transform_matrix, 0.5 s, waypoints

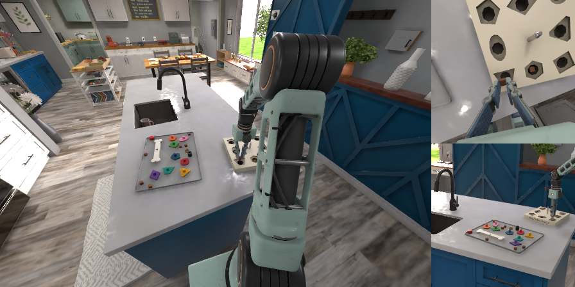R 479 -156 90, 0 0 -100, -6 -100 0, 16. Base. Head -16 41. Camera 1 112 630, 73 -20 -65, -27 -96 0
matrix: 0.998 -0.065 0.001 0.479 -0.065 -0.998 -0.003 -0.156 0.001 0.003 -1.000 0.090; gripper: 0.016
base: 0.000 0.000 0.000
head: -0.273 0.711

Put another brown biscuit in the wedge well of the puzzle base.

matrix: 0.997 -0.073 0.005 0.479 -0.073 -0.997 -0.007 -0.165 0.006 0.007 -1.000 0.081; gripper: 0.014
